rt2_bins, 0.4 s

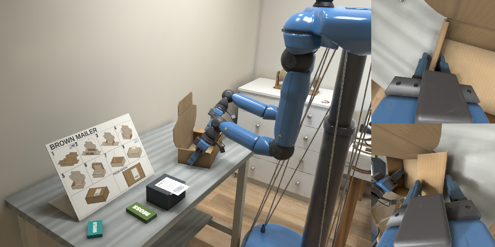R 508 -90 884, 30 59 -75, 31 -81 -50, 64. L 490 176 828, 47 29 -83, 22 -95 -21, 30. Base. Camera -23 1485 1590, 36 -85 -38, -92 -40 3

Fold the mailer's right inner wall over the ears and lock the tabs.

0 126 147 131 127 124 127 82 128 128 128 128 128 128 185 128 128 128
